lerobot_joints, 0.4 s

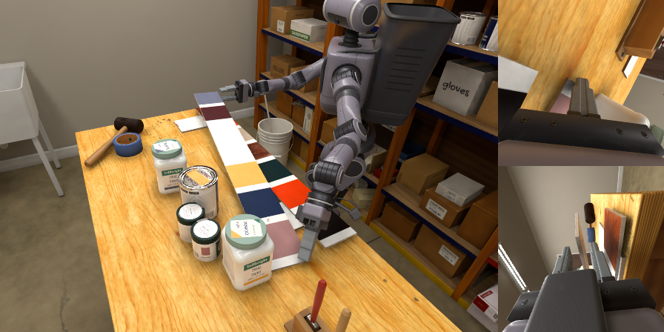R joints 54 -9 -66 68 -20 -24 149, 573 208 1029, 72 69 0, 6 -6 -100, 33. L joints -32 72 78 33 40 -55 -93, 86 962 974, 10 69 -72, 25 68 69, 0. Torso joints 375. Camera 88 1484 1588, 22 -79 -57, -96 -28 2
{"right_j1.pos": 54.5, "right_j2.pos": -8.9, "right_j3.pos": -66.0, "right_j4.pos": 68.3, "right_j5.pos": -19.9, "right_j6.pos": -23.6, "right_j7.pos": 149.0, "right_grip.pos": 35, "left_j1.pos": -32.4, "left_j2.pos": 71.9, "left_j3.pos": 78.4, "left_j4.pos": 33.0, "left_j5.pos": 39.7, "left_j6.pos": -55.0, "left_j7.pos": -92.9, "left_grip.pos": 0, "t1.pos": 375.2}

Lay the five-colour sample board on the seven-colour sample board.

{"right_j1.pos": 56.3, "right_j2.pos": -15.7, "right_j3.pos": -62.5, "right_j4.pos": 55.3, "right_j5.pos": -23.8, "right_j6.pos": -17.0, "right_j7.pos": 149.9, "right_grip.pos": 0, "left_j1.pos": -28.6, "left_j2.pos": 74.2, "left_j3.pos": 72.7, "left_j4.pos": 25.7, "left_j5.pos": 42.2, "left_j6.pos": -52.2, "left_j7.pos": -94.8, "left_grip.pos": 0, "t1.pos": 374.3}
